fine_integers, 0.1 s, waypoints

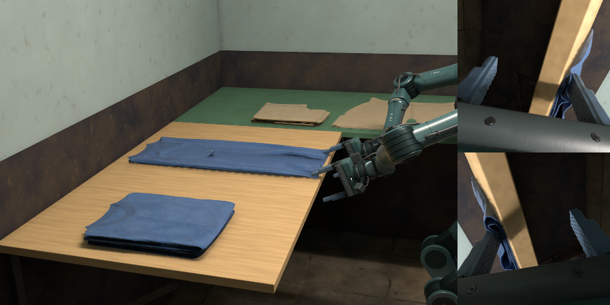R 549 -104 772, 91 0 -42, -42 0 -91, 84. L 553 116 772, 91 1 -42, 42 0 91, 84. Base. Camera 301 1832 1489, 29 -90 -33, -95 -30 -3
54853,-10427,77167,-15229,15179,-9717,8375,55273,11620,77164,15169,15281,9843,8404,0,0,0

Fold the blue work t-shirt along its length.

54127,-10483,76974,-15205,15125,-9714,8342,54583,11807,77070,15124,15367,9897,8380,43,7,1
